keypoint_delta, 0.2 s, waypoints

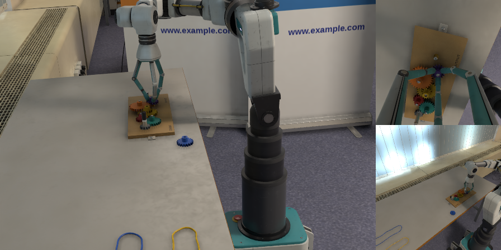R -162 677 1694, 0 100 -1, 98 0 -20, 15, tips 0 -15 199, 12 6 199, -12 6 199. Base. Camera 720, -2 42 91, 100 5 0

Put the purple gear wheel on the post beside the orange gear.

R501476496496500502505500500t500497500i502501500m498501500 B500500500
